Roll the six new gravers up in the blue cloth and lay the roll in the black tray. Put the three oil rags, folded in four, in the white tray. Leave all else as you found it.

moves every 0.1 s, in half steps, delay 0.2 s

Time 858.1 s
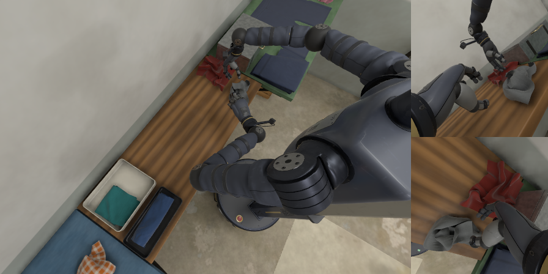C567 R551697419549576458441565549052t515514624i524580625m507580625r490541565l479539560e613618401 L553693374471572562531569435053t515487624i524419625m506419625r490460566l479461560e513661276

R500516500499500498500 L549532503503490501500i500499500m500499500e560522522
R500520500 L536526502501492502500e548516514
R500522500 L525518502500494500500e535510511
R499520498 L513510501
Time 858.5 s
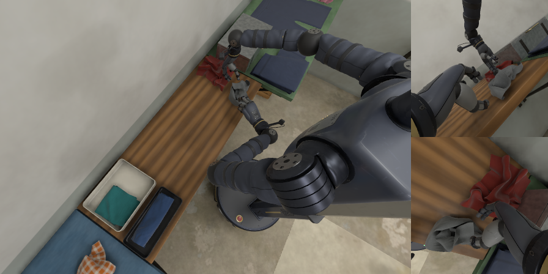C567 R552701419551574456444567548052t515513624i524580625m507580625r490541565l479539560e609620398 L563700374464571561535571439055t515488624i524418625m506418625r490460566l479461560e526666281

R499514498
R500508500 L499500498500500500500
hold
hold
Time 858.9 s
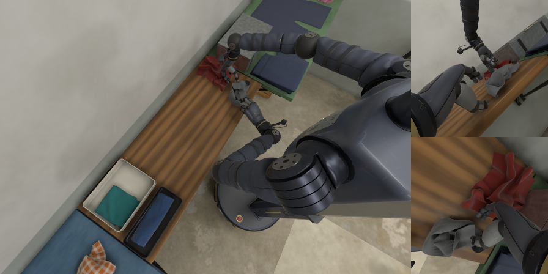C567 R551704419551574457444567548052t515513624i524580625m507580625r490541565l479539560e608622397 L565702374464571561536571439055t515488624i524418625m506418625r490460566l479461560e529667281

hold
R503498497i500499500 L509504507506498504500t500496500i500502500m500501500
R506498493t500502500m500499500 L520508511515498509500t501491500i500504500m500504500r500500498l500500498
R510498493t500501500 L532512514518496512500t500497500i500502500m500501500r499500500l500501500
R511496491 L535512515520496511500t500491499i500505500m500505499r500500498l500500499
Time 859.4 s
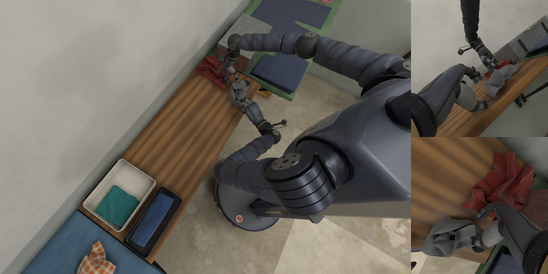C567 R552704418551574457443567548051t515514624i524580625m507580625r490541565l479539560e609622398 L567702376461566564534575443050t515485624i524420625m506419625r490460565l479461559e532668283

R511496489i500499500 L530510513517498510500t499500500i500501500m500501500r500500501l500500501
R510496487t500501500i500500501 L523508512515498509500t500494500i500504500m500504500r500500499l500499499
R509496490t501505499i500498500m500497499l500500499 L509506511511498506500t500503501i500501500r500500501l500500501
R508498492t500503500i500497500m500497500l500499500 L499506509506500504500t500498500i500502500m500502500
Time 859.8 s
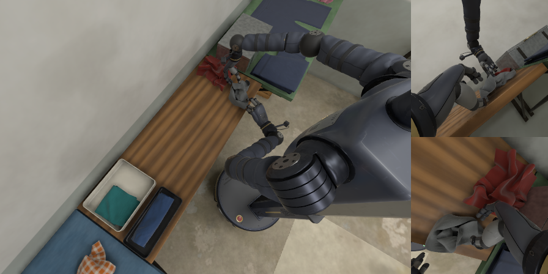C567 R554703416551574457443567548050t515514624i524579625m506579625r490541565l479539560e614622400 L573704379454554571529584455042t515480624i524423625m506423625r490460565l479461559e543669288

R505498496t500506500i500496500m500497500 L496506511506500504500t500503500r500500501e513502501
R505498496t500502500i500497500 L493508514506500504500t500499500e516504497
R503496497t500503500m500498500 L493506514503500503500t500501500i500501500m500501500e513502499
R503496497t501509499i499495499m500495499r500500498l500501498 L491504515503500501500i499500500m501500500e509500501
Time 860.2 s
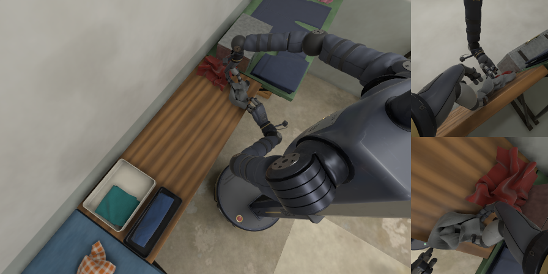C567 R556703415551574457443567548041t515520624i524576626m506576625r490541566l479539560e616621401 L572706382452548573526588459040t515480624i524425625m506425625r490460566l478461560e547669289

Rt500503500i500496500m500495500r500500501l500501500 L488504514t500496500i500502500m500502500l501500499
R500498500t500503500i500497500m500498500r500499500 L488502512t500499500m500502500l501500500
R501496502m500499501r500500501 L486500513t500496500i500502500
R500496500i500499500m500499500 L486502513t500501500i500501500m500501500
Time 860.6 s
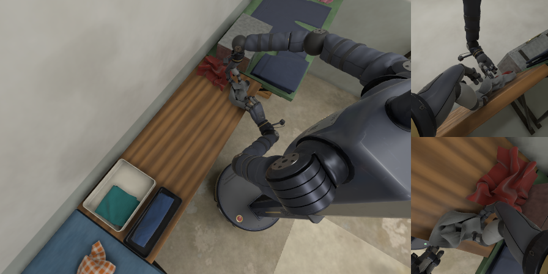C567 R556702415551574457443567548032t516525624i524571625m506571625r490540566l478539559e617621402 L570706385452547574526588460037t515478624i524427625m506426625r490460566l479461559e548669290

R500498500t500508498i500496499m500495499r500500499l501500498 L489502511
R498498501t500503500i500496500m500495500r500500501l501500500 L494500507
Ri500496500r500500501
Ri500497501m500498501 L498500501
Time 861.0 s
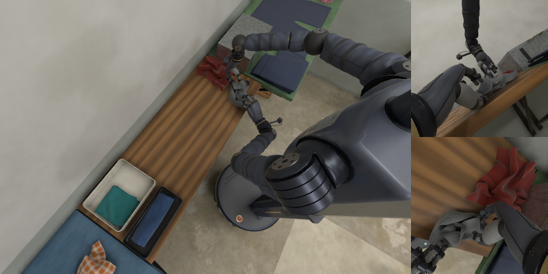C567 R556702415551574457443567548024t516529623i524568625m506568625r490540565l479539559e617621402 L568707388452547574526588460036t515479624i524428625m506427625r490460566l479461559e547668291

Rt500505499i500498500m500497499r500500499
Rt500500501i500499500m500499500r499500500
Rt500504499i500497499m500497499r500500499
Rt500499501i500499500m500499501r500500501 Lt500497500i500503500m500503500
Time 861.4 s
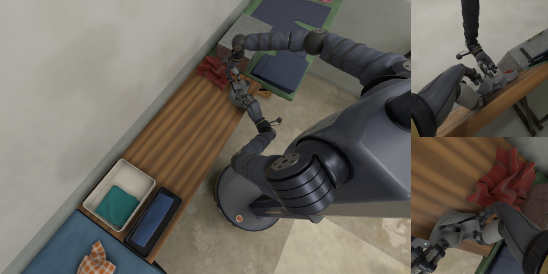C567 R556702415551574457443567548020t515530624i524565625m506564625r490540566l479539559e617621402 L567707388452547574526588460036t515479624i524428625m506427625r490460566l479461559e547668291

Rt500503500i500498500m500499500r500500499 Lt500495500i500502500m500502500
R500502500t500500501m500499501r500500501 L501502497t500497500i500503500m500502500
Rt500505499i500498500m500497499r500500499 L501504497t500497500m500501500
R499502498t500502500i500498500m500497500r500500501 L499504498t501492498i500505499m500505499r500499498l500499498
R497502499t500504499i500499500m500498499r500500499 L499504498t500496500i500505500m500504500r500500501l500500501
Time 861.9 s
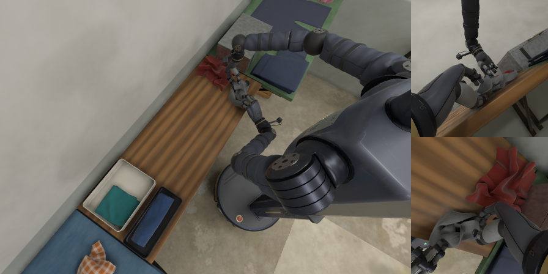C567 R556702415551574457444567548016t515532624i524563625m506562625r490540566l479539559e617621402 L567707387452547574526588460030t515475624i524431625m506430625r490460566l479461559e547668291

R497504499t500508498i499497499m500497499r500500498l500500498 L501506497t500497500m500504500r500500501l500500501
Rt499500500i500499500m500499500r499500500l500499500 L502506499i500503501m500503501
R498502501t500504499i500497499m500498499r500500499l500500499 L502506499t500498500i500504500m500504500
R498502501t500498502i501499501m500499501r500500501l500500501 L501506497t500497500i500505500m500504500
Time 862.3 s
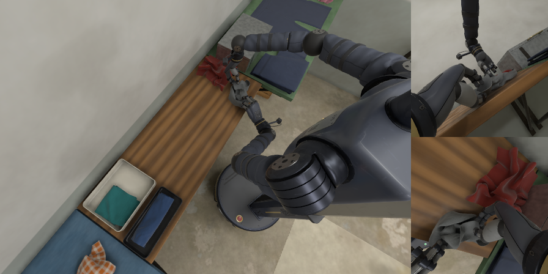C567 R555703415551574457444567548007t515538623i523560625m506559624r490540565l479539558e616621401 L567708387452547574526588460020t515470624i524436625m506435625r490460566l479461560e548668291

R497502499t500499500i500501500m500500501 L501506497i500506500m500505500
Rt501506498i499498499m500497499r500500499l500500499 L499504498t499497500m500504500
R500502500t499500500i500499500m499500500r500500501l500500501 L499504498t499497500i500503500m500505500
R500502500t500506499i500497500m500497499r500500499l500500499 Li500506500m500505500
